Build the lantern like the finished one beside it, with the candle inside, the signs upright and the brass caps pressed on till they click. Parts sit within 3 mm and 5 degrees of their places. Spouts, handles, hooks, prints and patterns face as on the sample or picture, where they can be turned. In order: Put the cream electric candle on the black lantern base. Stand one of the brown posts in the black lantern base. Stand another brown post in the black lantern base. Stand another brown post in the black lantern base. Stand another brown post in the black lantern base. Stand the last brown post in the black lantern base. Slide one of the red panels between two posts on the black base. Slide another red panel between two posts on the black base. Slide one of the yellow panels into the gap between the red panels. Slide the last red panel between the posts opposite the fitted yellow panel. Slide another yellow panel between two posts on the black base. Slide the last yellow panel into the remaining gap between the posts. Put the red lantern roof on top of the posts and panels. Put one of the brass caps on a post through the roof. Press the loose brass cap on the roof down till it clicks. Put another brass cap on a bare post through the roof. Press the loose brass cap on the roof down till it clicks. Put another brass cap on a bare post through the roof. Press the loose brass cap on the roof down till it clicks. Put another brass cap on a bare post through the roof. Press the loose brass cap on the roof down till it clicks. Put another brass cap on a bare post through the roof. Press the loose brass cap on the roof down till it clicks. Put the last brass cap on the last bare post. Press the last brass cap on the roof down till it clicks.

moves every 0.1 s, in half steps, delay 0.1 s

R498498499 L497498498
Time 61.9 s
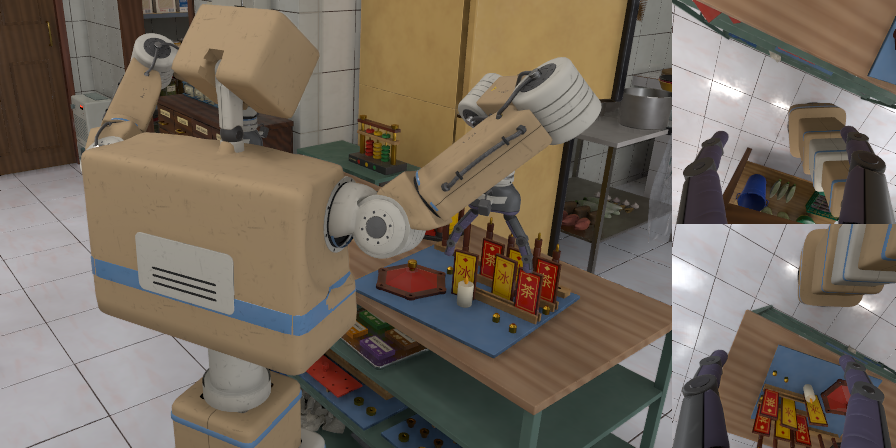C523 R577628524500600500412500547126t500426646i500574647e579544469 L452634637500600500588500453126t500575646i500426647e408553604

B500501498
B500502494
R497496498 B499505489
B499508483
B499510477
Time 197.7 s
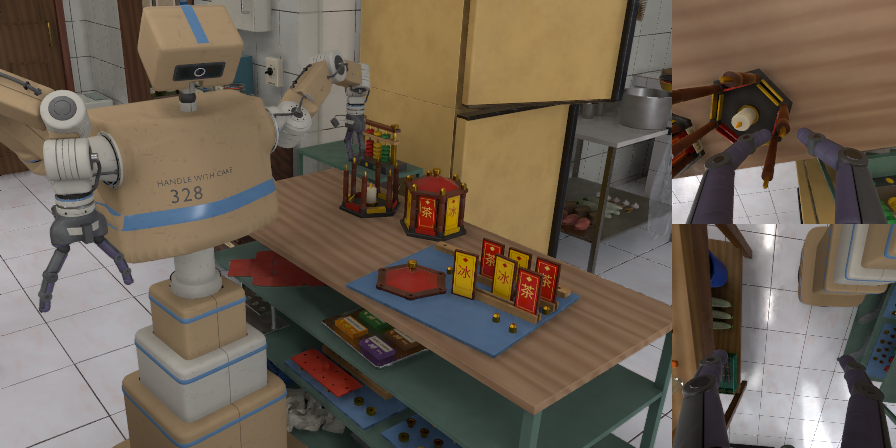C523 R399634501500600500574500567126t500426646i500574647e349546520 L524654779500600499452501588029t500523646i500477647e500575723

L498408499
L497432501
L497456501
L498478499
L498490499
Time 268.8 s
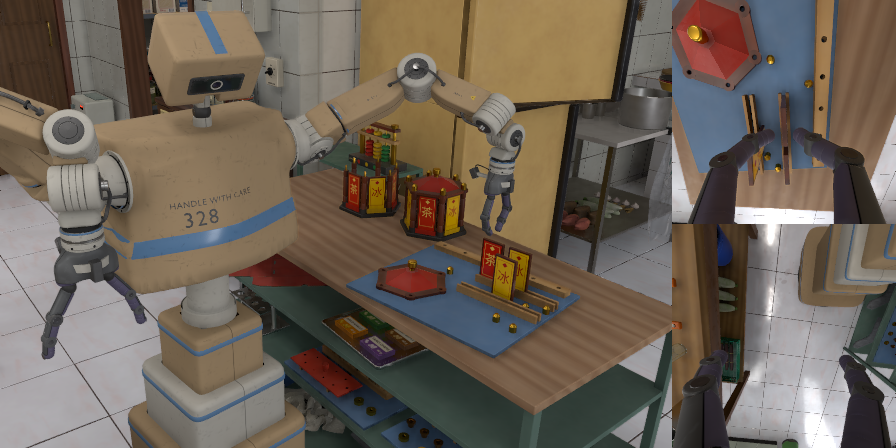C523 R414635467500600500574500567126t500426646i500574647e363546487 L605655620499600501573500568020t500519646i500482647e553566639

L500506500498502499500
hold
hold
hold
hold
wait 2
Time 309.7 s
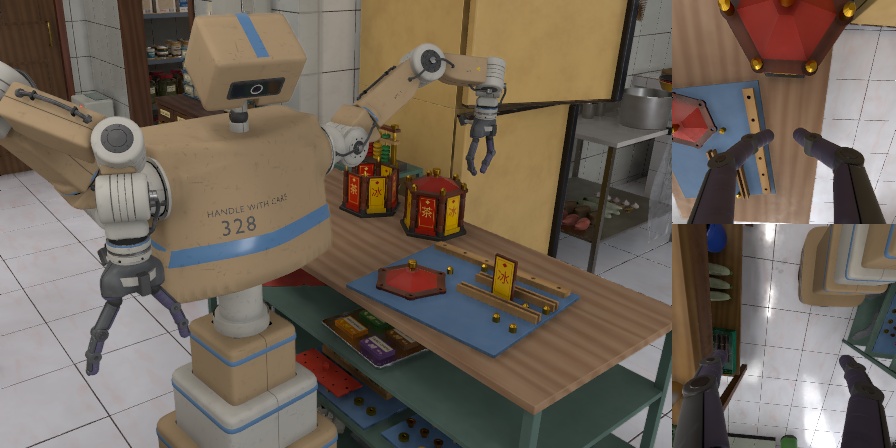C523 R433634457500600500574500567126t500426646i500574647e383546477 L607638684498600500576502565021t500519646i500481646e557560656

L498514395498502499500
L499514393
L497514392498502499500
L497516392
L496514394
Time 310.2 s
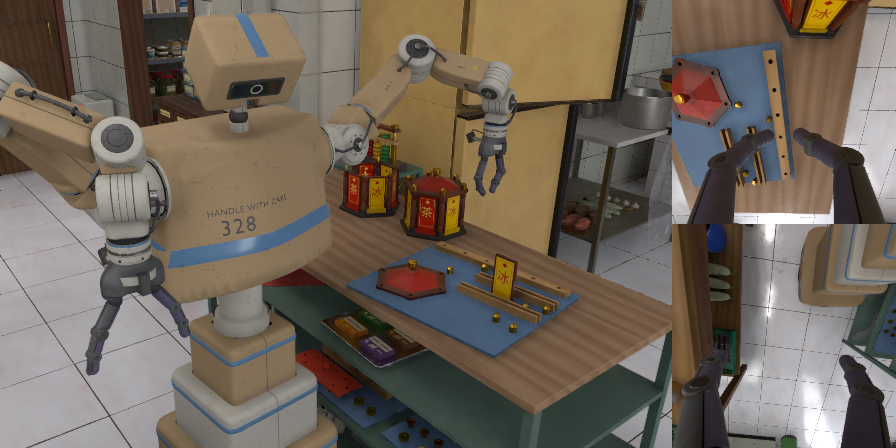C523 R433634457500600500574500567126t500426646i500574647e383546477 L607642654499600500577501564021t500519646i500481646e554558657

L497514392498502499500
L497514392
L497516392
L497516392
L498514395498502499500
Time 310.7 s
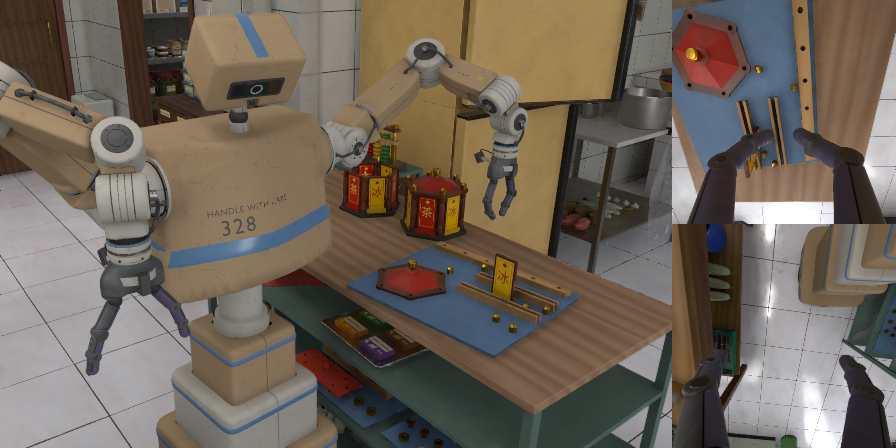C523 R433634457500600500574500567126t500426646i500574647e383546477 L607647625500600501578500563021t500519646i500481646e561559649

L499514393
L499518403
L498524417
L499528447
L500526478
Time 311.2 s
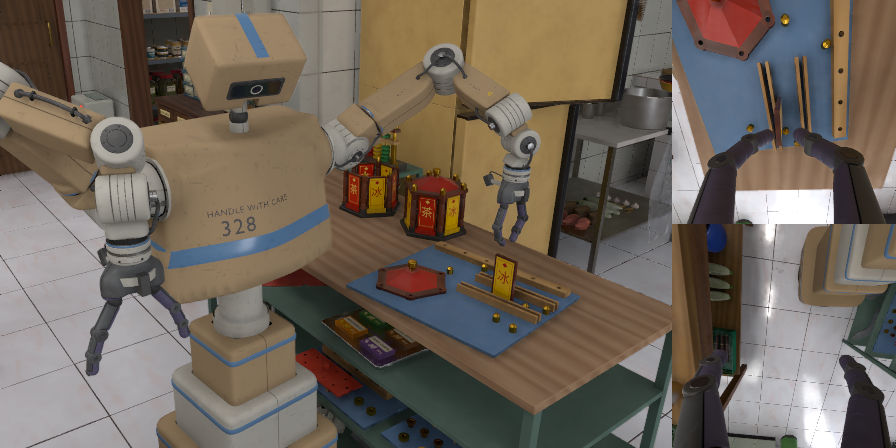C523 R433635457500600500574500567126t500426646i500574647e383546477 L608653598500600501578499562021t500519646i500481646e569560632

L499514497
hold
hold
hold
hold
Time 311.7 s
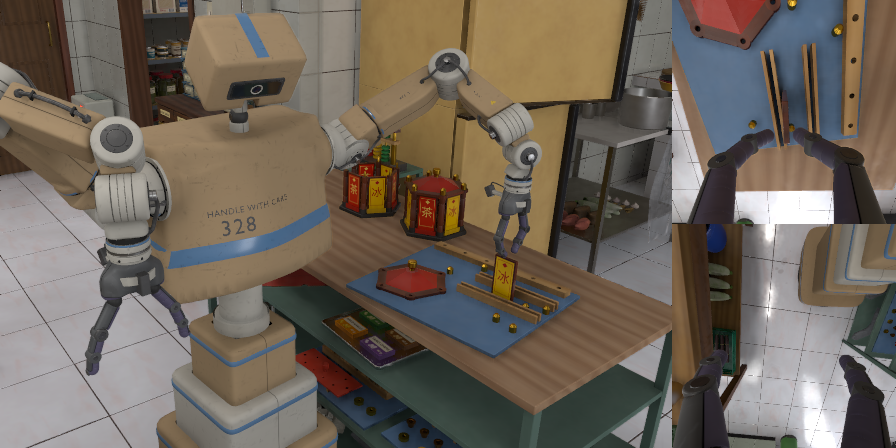C523 R433634457500600500574500567126t500426646i500574647e383546477 L608657595500600500578500562021t500519646i500481646e571562630

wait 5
L500498500
hold
hold
hold
L496504507
L493514510
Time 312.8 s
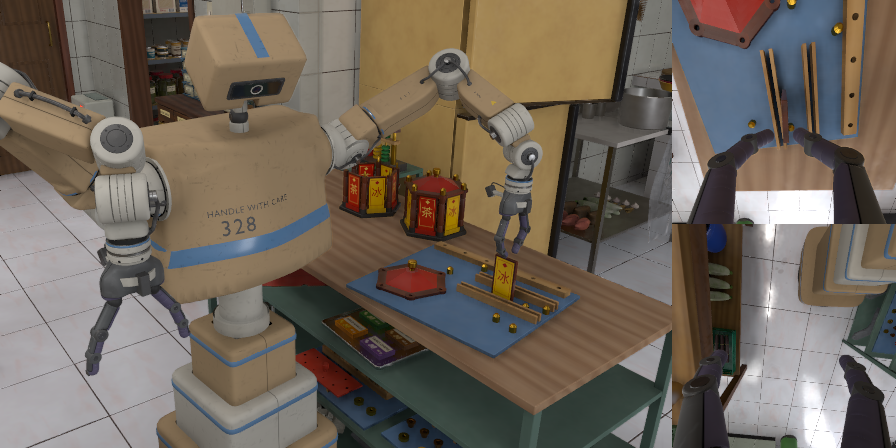C523 R433635457500600500574500567126t500426646i500574647e383546477 L608657595500600500578500562021t500519646i500481646e571562630

L493524510500498500500
L496530507
L498528503
L499520502
L499510502
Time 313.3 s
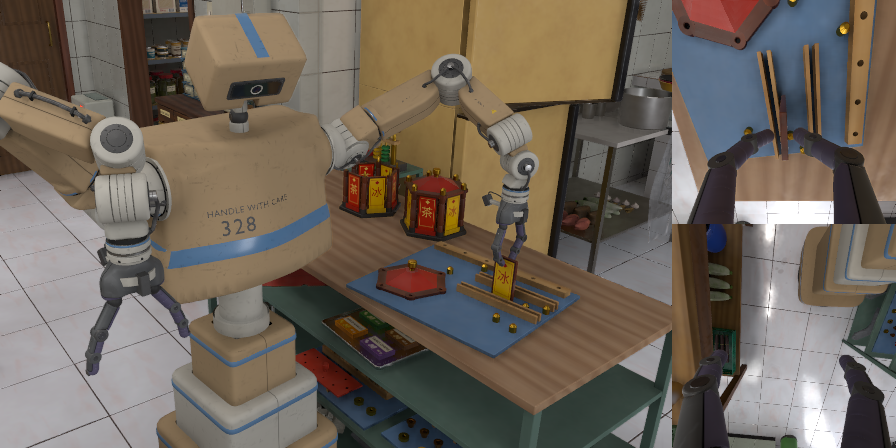C523 R433634457500600500574500567126t500426646i500574647e383546477 L607664597500600500578500563021t500519646i500481646e573566631

hold
hold
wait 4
Lt500496500i500504500
hold
Lt500496500
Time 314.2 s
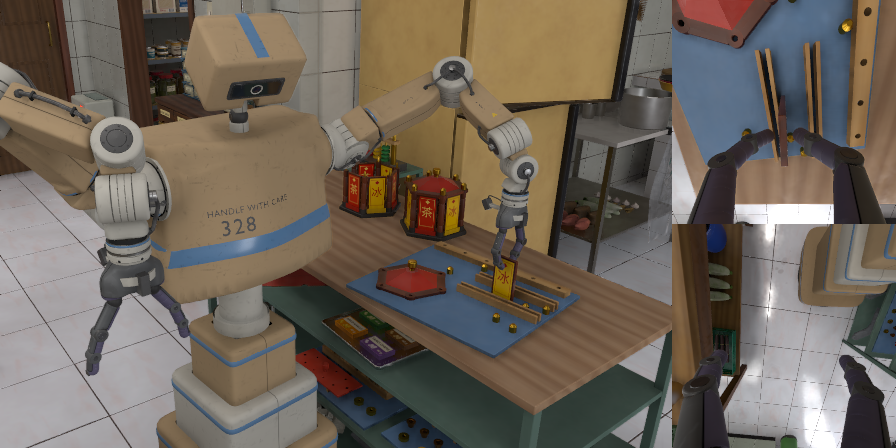C523 R433634457500600500574500567126t500426646i500574647e383546477 L608666597500600500578500563020t500518646i500481646e573567631

Lt500496500i500504500
Lt500496500
Lt500496500i500504500
Lt500496500i500504500
Lt500496500
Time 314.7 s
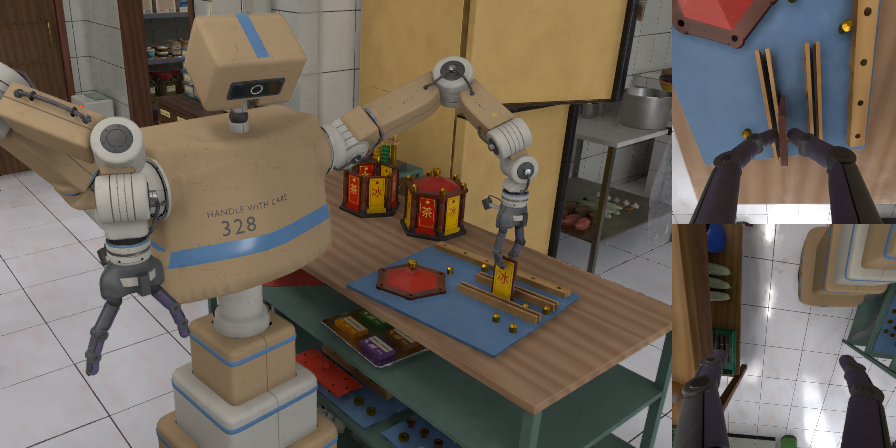C523 R433634457500600500574500567126t500426646i500574647e383546477 L608666597500600500578500563008t500511646i500487646e573567631

Lt500501500i500500501
Lt500495498i500508497
Lt500490495i500517492
Lt500486493i500522489
L497490501i500520490
L497478501t500486493i500520490
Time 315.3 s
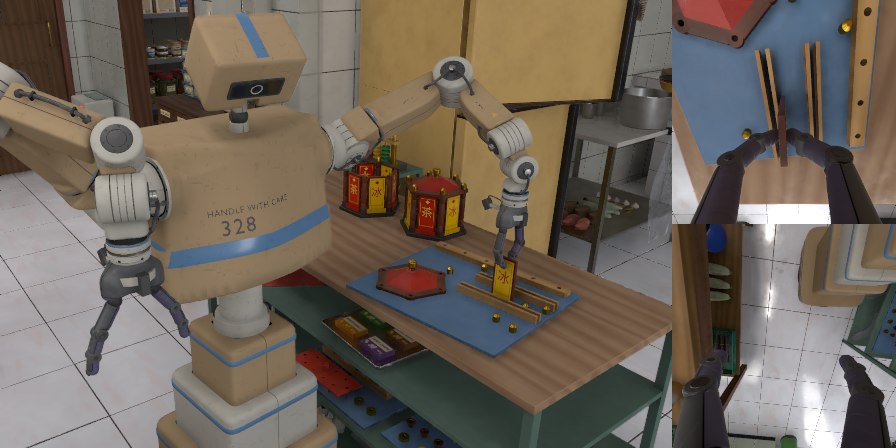C523 R433634457500600500574500567126t500426646i500574647e383546477 L608666597500600500578500563002t500509645i500490646e573567631

L497460501
L497440501
L497436501
L496452502
L499472502
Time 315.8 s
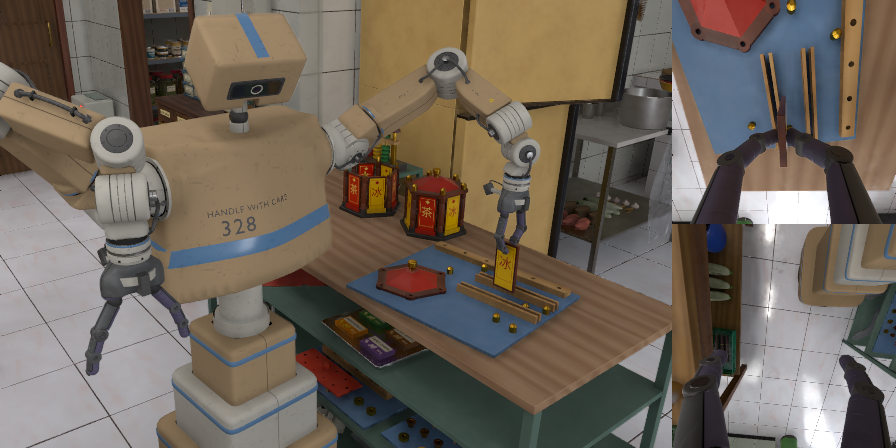C523 R433634457500600500574500567126t500426646i500574647e383546477 L607655597500600500578500563002t500509645i500490646e570561632

L499488502
hold
hold
hold
hold
B497500500
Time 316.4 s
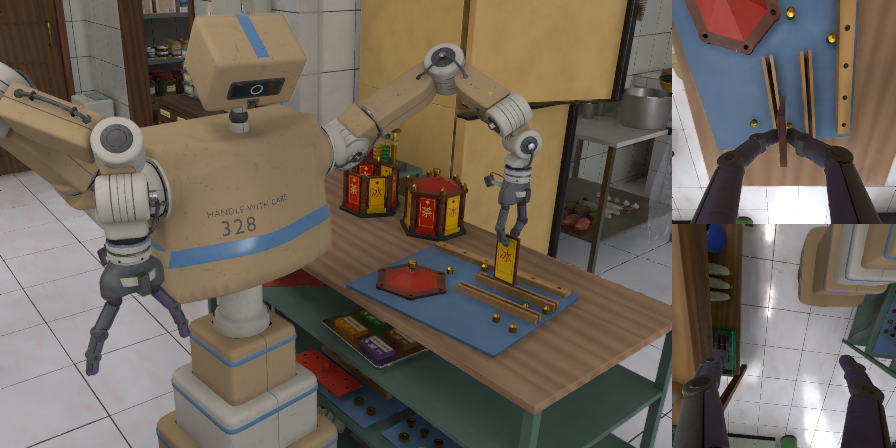C523 R433634457500600500574500567126t500426646i500574647e383546477 L607651597500600500578500563002t500509645i500490646e569560632

B488499500
B474498500
B461497500
B451497500
B443496500
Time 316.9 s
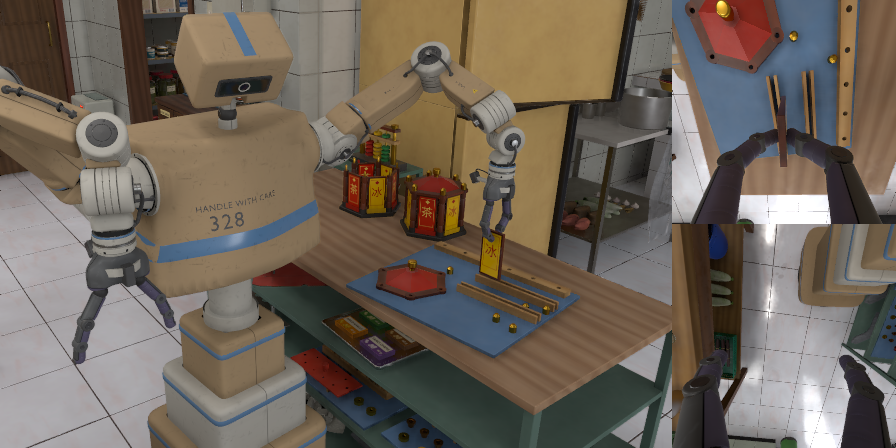C523 R424634466500600500574500567126t500426646i500574647e375546484 L598651606500600500578500563002t500509645i500490646e561560640

B439496500
B437496500
B440496500
B447496500
B457496500
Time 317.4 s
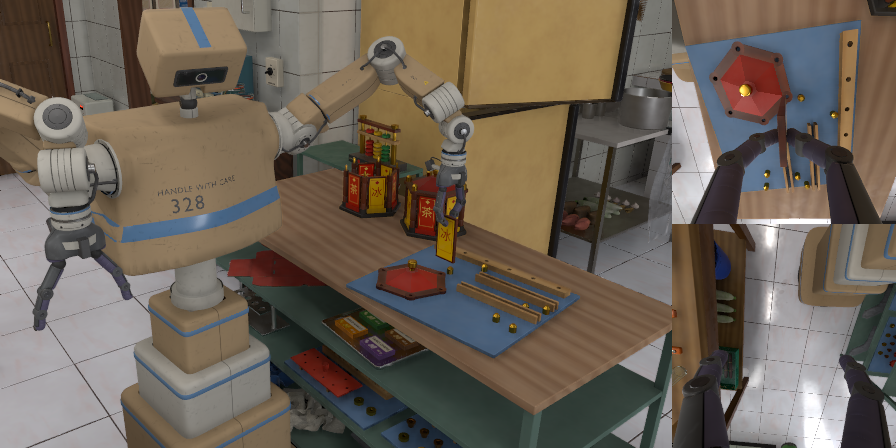C523 R400634489500600500574500567126t500426646i500574647e353546506 L575651628500600500578500563002t500509645i500490646e539560661

B468497500
B482499500
hold
hold
hold
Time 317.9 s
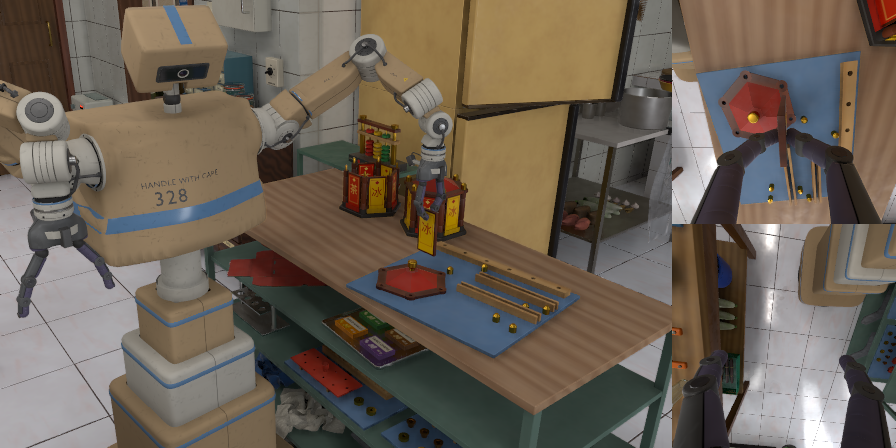C523 R392634496500600500574500567126t500426646i500574647e343546516 L567651636500600500578500563002t500509645i500490646e528560671

hold
hold
hold
hold
hold
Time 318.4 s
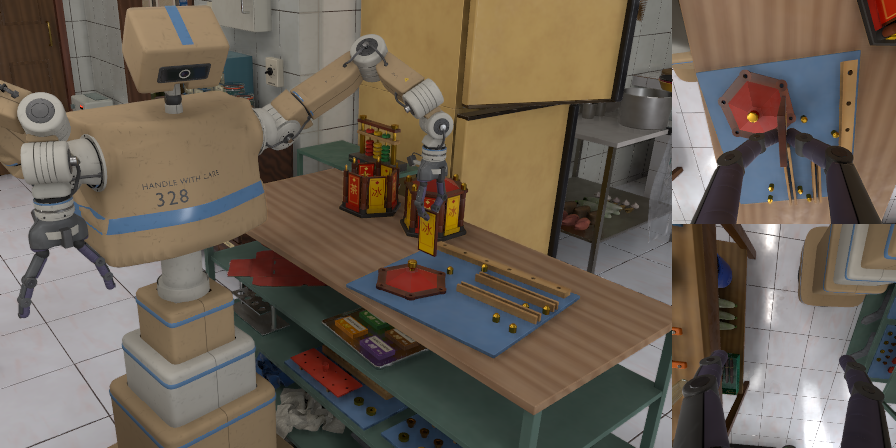C523 R392634496500600500574500567126t500426646i500574647e342546516 L567651636500600500578500563002t500509645i500490646e528560671

L493492517500504500500
L489486538500508500500
L485480569500514500500
L482474592500518500500
L477472603500520500500
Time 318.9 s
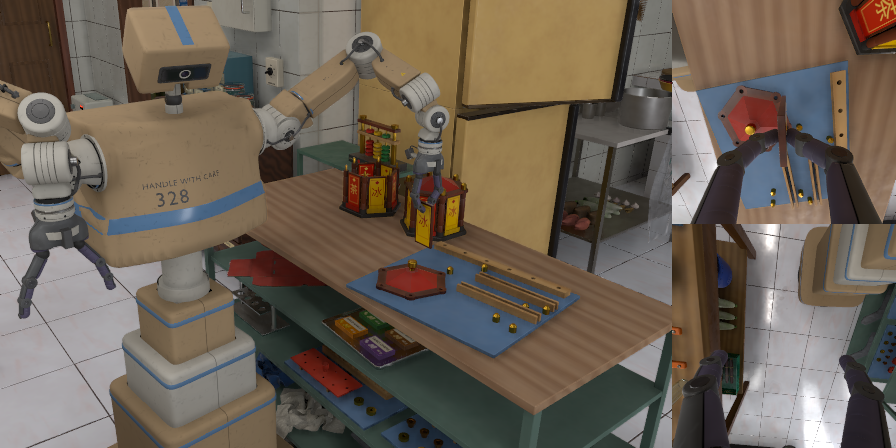C523 R392635496500600500574500567126t500426646i500574647e342546516 L565649646500600500582500557002t500509645i500490646e525559678

L477472607501522498500
L477472607503522499500
L476470609502522501500
L474470608502524501500
L471468608503524499500
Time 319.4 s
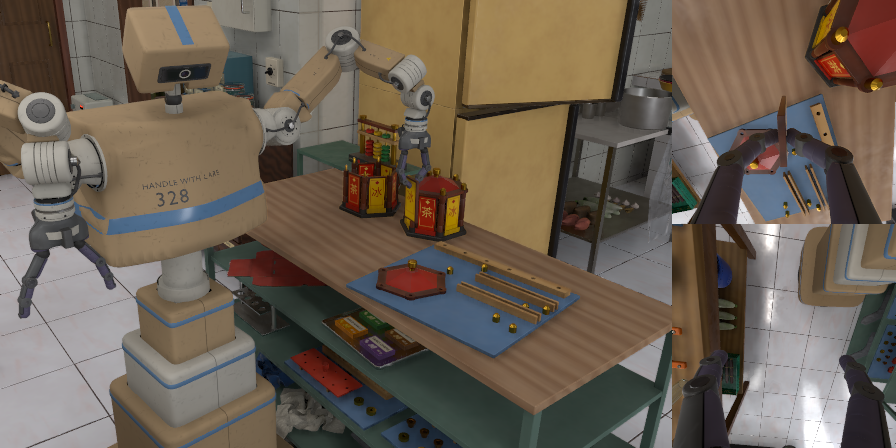C523 R393634496500600500574500567126t500426646i500574647e342546516 L559642675500600499592501539002t500509645i500490646e512558697

L468468609503522499500
L466470605503522499500
L465470604502522501500
L460468603502522501500
L457468601503522499500
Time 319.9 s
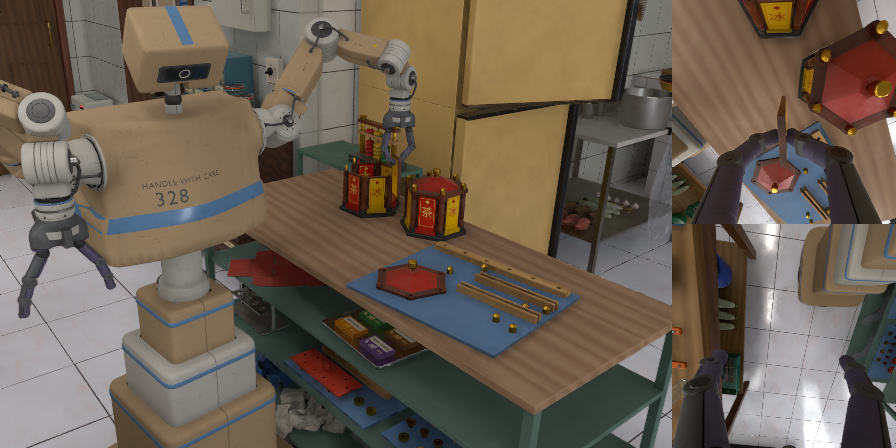C523 R393634496500600500574500567126t500426646i500574647e343546516 L550635703500600499598500519002t500509645i500490646e497553703

L456470598503524499500
L452470598502524501500t500487494i500521489
L450470597502522501500
L447470594503522499500
L444470595503524499500
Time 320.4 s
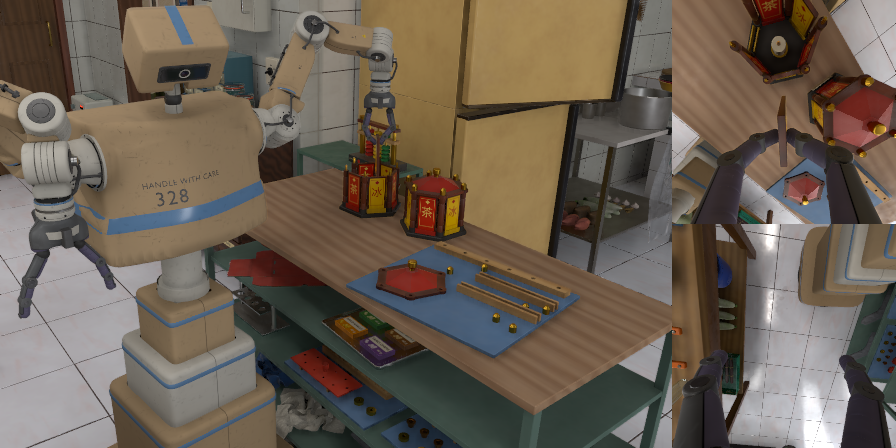C523 R393634496500600500574500567126t500426646i500574647e343546516 L538627729500600499600500498002t500509645i500490646e488549703

L442470594500524500500
L442472594500522500500
L443476589502522501500
L444482588502522501500
L453498574503518499500
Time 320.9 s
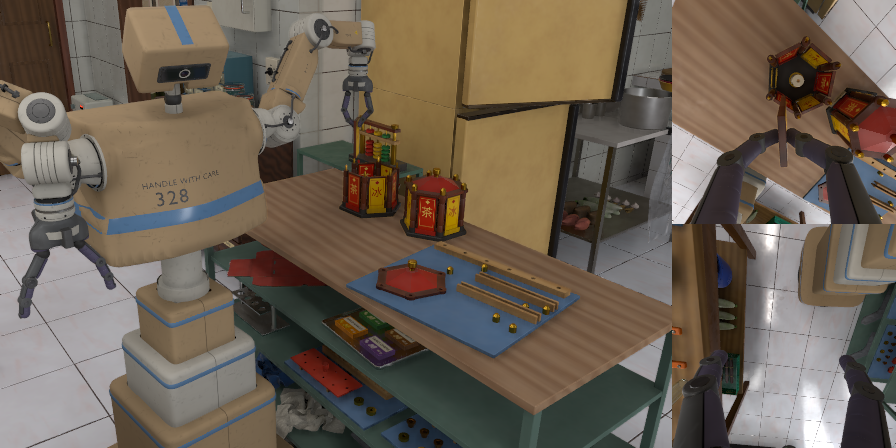C523 R393634496500600500574500567126t500426646i500574647e343546516 L522621754500600499597500477002t500509645i500490646e490549703

L462520561503514499500
L470546545502510501500
L480566530502508501500
L488586514
L495598504
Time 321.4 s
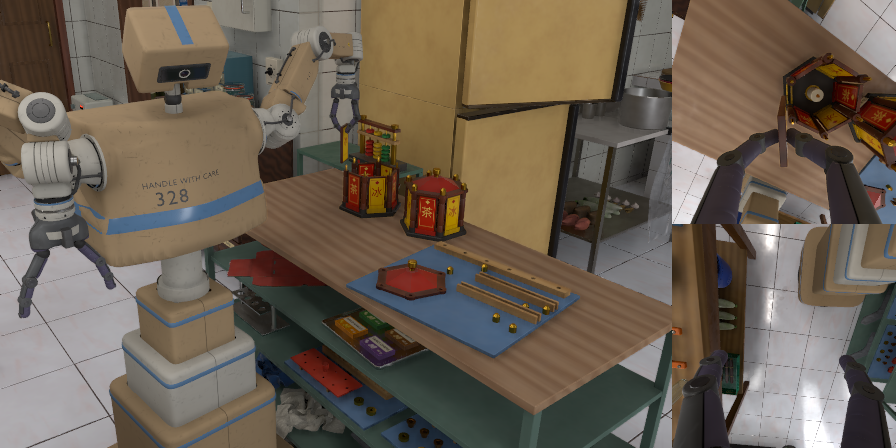C523 R393634496500600500574500567126t500426646i500574647e343546516 L515632767500600500594500466002t500509645i500490646e490557710

L497606501
L498598499
L498576499e489544527
L498548499
L498518499
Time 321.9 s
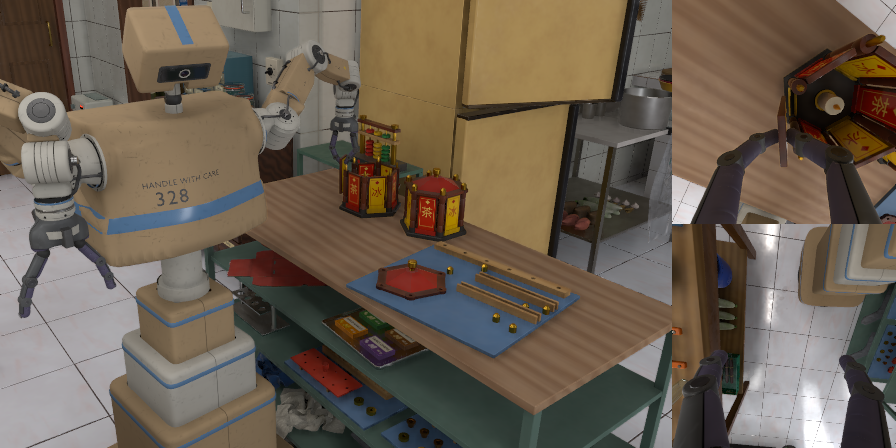C523 R393634496500600500574500567126t500426646i500574647e343546516 L514657767500600500594500466002t500509645i500490646e486569718

L498502499
hold
hold
hold
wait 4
L503498499
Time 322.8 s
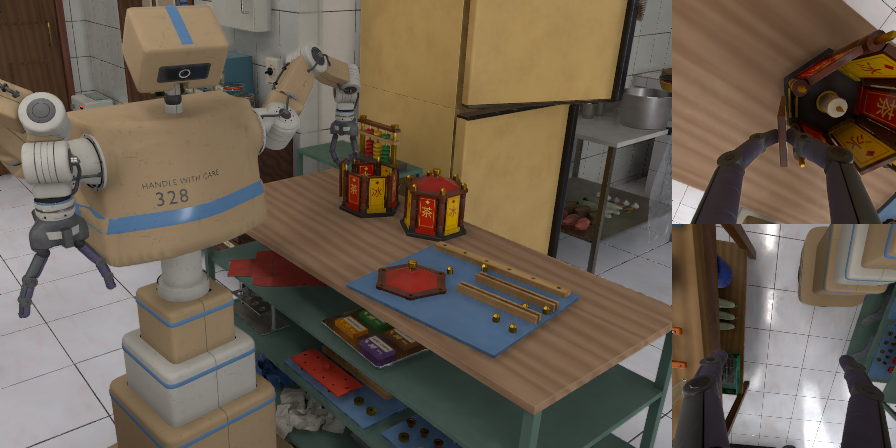C523 R392634496500600500574500567126t500426646i500574647e343546516 L514659767500600500594500466002t500509645i500490646e486570719

L509498501
L518500502
L522500503
L519500501502500501500
L512498501
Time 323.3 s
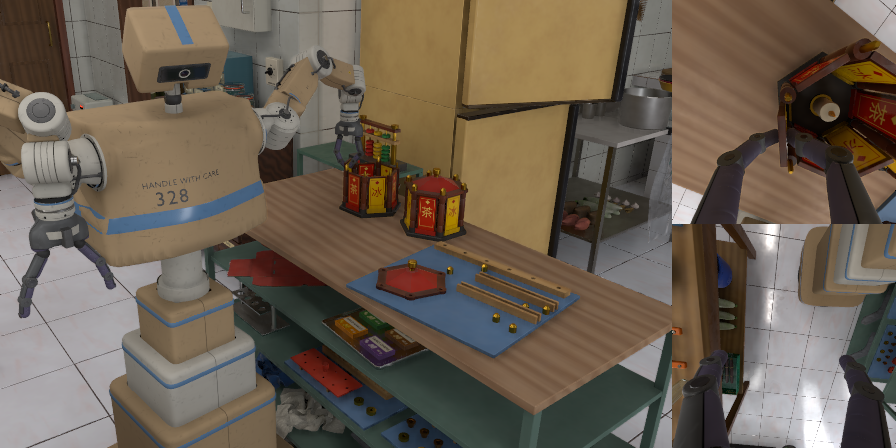C523 R393634496500600500574500567126t500426646i500574647e343546516 L519660768499600500594501466002t500509645i500490646e490572719

L506498499
L500500500
hold
L497500501
L498502499
